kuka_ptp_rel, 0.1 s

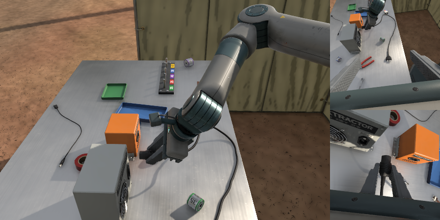R joints 93 62 -111 119 -134 81 68, 619 -443 84, 45 -37 -81, -11 -93 36, 28. L joints 72 35 -40 108 -69 87 -21, 536 53 364, -11 -76 -64, -99 11 4, 128. Torso joints 731. Camera 609 131 630, -4 -83 -56, -100 7 -2

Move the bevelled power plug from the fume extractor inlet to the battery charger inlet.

R: PTP_REL {A1 0.16, A2 2.64, A3 0.15, A4 -0.84, A5 1.94, A6 -4.65, A7 -1.61}
R: GRIP(0.0)
